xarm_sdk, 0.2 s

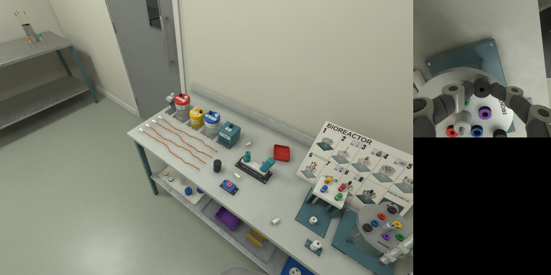R 385 -384 180, 0 1 -100, -73 68 1, 20, tips 0 -23 175, 30 126 156, 0 20 177, -30 126 156. Base. Camera 17 179 878, 67 20 -72, 28 -96 0
arm.set_servo_cartesian([384.9, -383.5, 179.6, 179.5, 0.2, -133.1])
arm.set_gripper_position(110)
arm.move_thumb(0.0, -23.1, 175.0)
arm.move_index(30.3, 126.3, 155.5)
arm.move_middle(0.0, 19.9, 177.1)
arm.move_ring(-30.3, 125.8, 155.5)
base.move(0.0, 0.0, 0.0)

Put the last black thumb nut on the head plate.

arm.set_servo_cartesian([384.9, -383.6, 175.4, 179.5, 0.2, -133.1])
arm.set_gripper_position(25)
arm.move_thumb(0.0, -8.0, 169.7)
arm.move_index(30.3, 126.7, 155.4)
arm.move_middle(0.0, -2.3, 168.0)
arm.move_ring(-30.3, 126.1, 155.3)
